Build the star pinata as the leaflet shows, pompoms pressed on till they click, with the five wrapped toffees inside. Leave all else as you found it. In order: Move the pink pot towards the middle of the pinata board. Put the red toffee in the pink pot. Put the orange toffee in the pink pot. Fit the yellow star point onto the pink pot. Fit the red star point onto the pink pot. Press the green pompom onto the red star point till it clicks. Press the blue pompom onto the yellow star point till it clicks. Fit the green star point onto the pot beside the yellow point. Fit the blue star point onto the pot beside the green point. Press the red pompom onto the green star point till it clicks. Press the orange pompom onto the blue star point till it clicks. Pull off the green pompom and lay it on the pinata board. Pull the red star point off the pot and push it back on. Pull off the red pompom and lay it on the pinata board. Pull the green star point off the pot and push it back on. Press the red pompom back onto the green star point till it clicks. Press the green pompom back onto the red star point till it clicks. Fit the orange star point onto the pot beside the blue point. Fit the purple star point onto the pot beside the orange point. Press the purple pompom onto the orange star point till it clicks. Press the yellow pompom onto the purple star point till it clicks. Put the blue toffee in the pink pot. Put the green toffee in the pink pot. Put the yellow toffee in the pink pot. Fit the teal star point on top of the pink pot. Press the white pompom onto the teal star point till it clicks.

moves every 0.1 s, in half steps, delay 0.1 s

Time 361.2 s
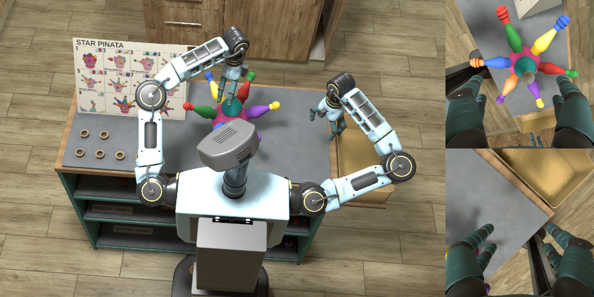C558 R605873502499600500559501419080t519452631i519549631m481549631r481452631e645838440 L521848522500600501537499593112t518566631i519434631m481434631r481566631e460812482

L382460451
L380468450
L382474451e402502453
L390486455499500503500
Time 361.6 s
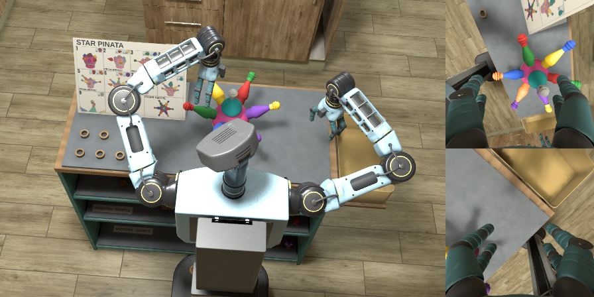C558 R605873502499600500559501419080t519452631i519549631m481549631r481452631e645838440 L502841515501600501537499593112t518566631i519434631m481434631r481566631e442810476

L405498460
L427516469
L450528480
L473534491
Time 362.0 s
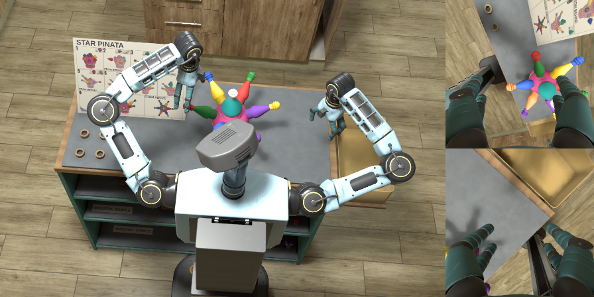C558 R605873502499600500559501419080t519452631i519549631m481549631r481452631e645838440 L487841509500600501537499593112t518566631i519434631m481434631r481566631e428812469

L488530496
L497520497
hold
hold
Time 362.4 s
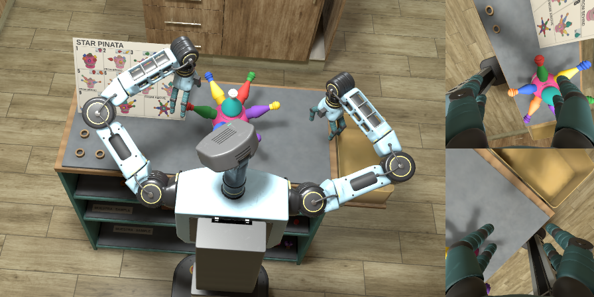C558 R605873502499600500559501419080t519452631i519549631m481549631r481452631e645838440 L485846509499600501537500593112t518566631i519434631m481434631r481566631e424815468

hold
hold
hold
L499500498
L501500497
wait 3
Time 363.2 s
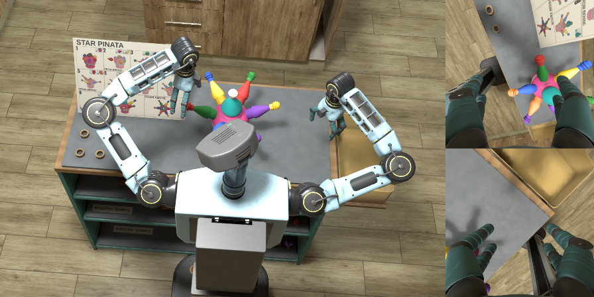C558 R605873502499600500559501419080t519452631i519549631m481549631r481452631e645838440 L485846508499600501537500593112t518566631i519434631m481434631r481566631e424815469

hold
hold
hold
hold
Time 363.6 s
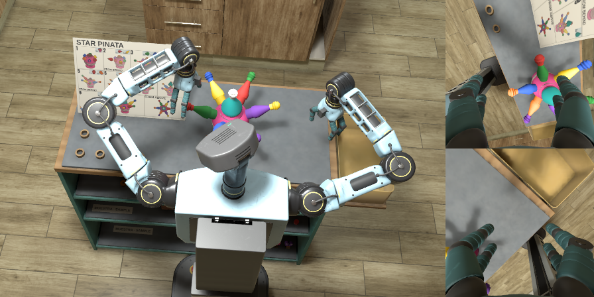C558 R605873502499600500559501419080t519452631i519549631m481549631r481452631e645838440 L485846508499600501537500593112t518566631i519434631m481434631r481566631e424815469

hold
hold
hold
hold
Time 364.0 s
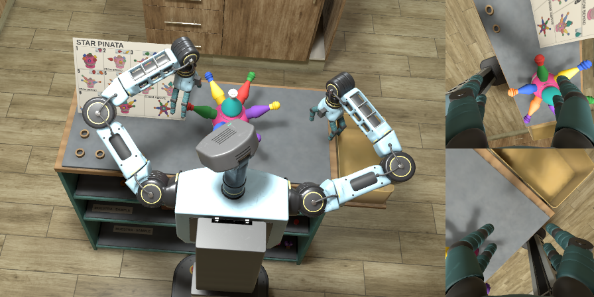C558 R605873502499600500559501419080t519452631i519549631m481549631r481452631e645838440 L485846508499600501537500593112t518566631i519434631m481434631r481566631e424815469

done
